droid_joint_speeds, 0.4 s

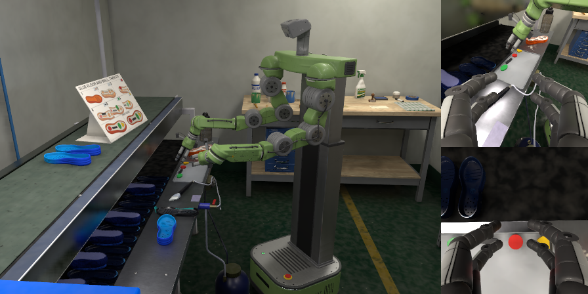R joints 26 -27 91 28 19 -76 117, 540 -438 63, 40 -25 -88, -52 -85 0, 41, tips 19 -28 147, 18 28 147, -18 28 147, -18 -28 146. L joints -5 9 58 29 101 -113 42, 562 -75 182, -9 -90 -44, -100 10 0, 55, tips 19 36 147, 18 -36 147, -18 -36 146, -18 36 147. Torso joints 689. Base. Camera 1270 1549 869, -42 -84 -33, -89 45 -1

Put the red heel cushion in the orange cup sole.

[-0.01, 0.06, -0.17, -0.04, -0.07, 0.17, -0.04, 0.68, 0.000, 0.000, 0.000, 0.000, 0.000, 0.000, 0.000, 0.000, 0.000, 0.000, 0.000, 0.000, 0.00, 0.00, 0.00, 0.00, 0.00, 0.00, 0.00, 0.56, 0.000, 0.000, 0.000, 0.000, 0.000, 0.000, 0.000, 0.000, 0.000, 0.000, 0.000, 0.000, 0.000, 0.000, 0.000, 0.000]
